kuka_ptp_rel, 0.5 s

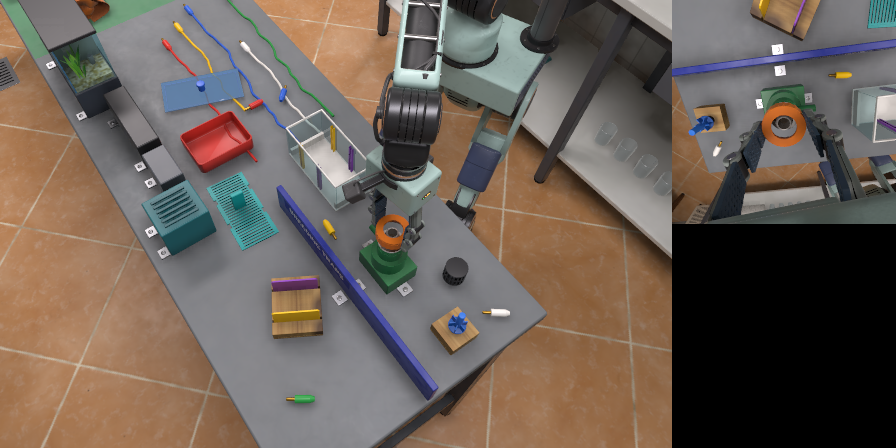R joints 6 38 33 69 -20 79 -142, 594 131 158, 0 0 -100, -23 -97 0, 57. Torso joints 293. Base. Camera 1028 313 963, -41 -29 -86, -56 83 -1

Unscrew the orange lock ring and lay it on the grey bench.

PTP_REL {A1 0.68, A2 -6.46, A3 2.79, A4 6.27, A5 1.91, A6 0.56, A7 -2.22}
GRIP(46.2)
